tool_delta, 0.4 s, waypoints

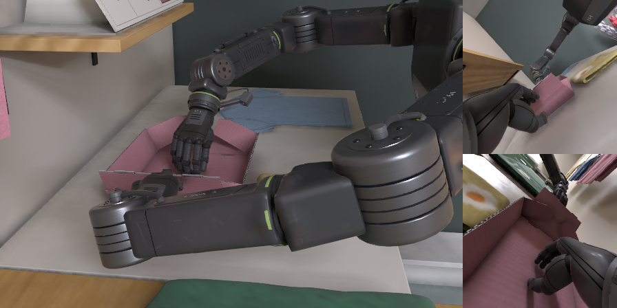R -66 413 966, -3 100 -6, -35 -6 -94, 26, tips 13 20 104, 18 59 105, 4 59 105, -11 59 102, -23 60 92. L -90 377 708, 6 79 61, -8 62 -78, 38, tips 16 -39 100, 17 -90 104, 3 -90 105, -11 -90 102, -23 -88 86. Base. Camera 429, 0 37 93, 100 1 0

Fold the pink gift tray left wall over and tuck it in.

R500499507499500500507t499494501r500500500l500500500 L499474507504504504501t500500500i500500500m500500500l500500500
